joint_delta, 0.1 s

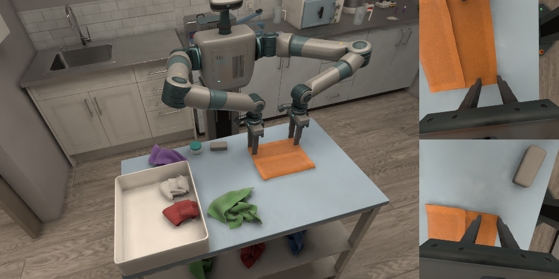R joints 101 15 -113 114 -88 68 7, 488 -11 862, 0 -1 -100, -100 2 0, 45. L joints 96 45 -108 124 86 -76 -12, 492 204 862, 0 0 -100, -100 2 0, 45. Torso joints 664. Base. Camera 1363 -387 1761, -74 14 -66, 25 96 -7

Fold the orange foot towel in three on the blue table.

R497500498498497499500500 L497499499498497502500500 B500500500
